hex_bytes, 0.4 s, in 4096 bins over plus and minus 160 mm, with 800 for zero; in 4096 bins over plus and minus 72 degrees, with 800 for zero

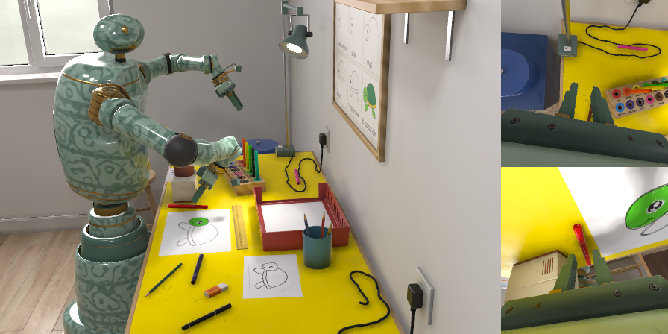R -217 726 1700, -57 82 7, -13 0 -99, 27. L -69 536 2179, 52 85 -8, -15 0 -99, 23. Base. Camera 769, -2 35 94, 100 4 0

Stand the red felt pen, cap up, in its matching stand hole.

7F67FD9648077FC80FC0A800800800800800800C99800800800
